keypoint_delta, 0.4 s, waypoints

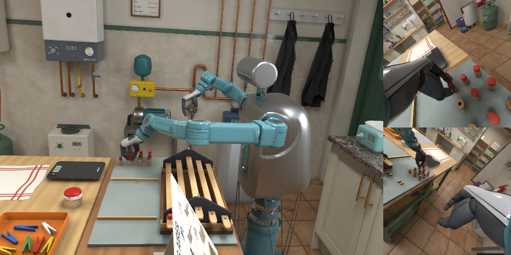R 13 467 1682, 2 99 -17, -99 0 -16, 14, tips 15 27 125, 15 67 126, 7 43 74. L -250 605 1354, -1 98 18, 100 0 8, 0, tips 15 -36 123, 18 -58 124, 6 -44 72. Base. Camera 1516, 2 31 95, 100 -6 0

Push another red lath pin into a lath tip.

R500500500496500499504500501t500500500i500500500m500500500 L508459490496500499505500500t503481493i501519492m500500496 B500500500
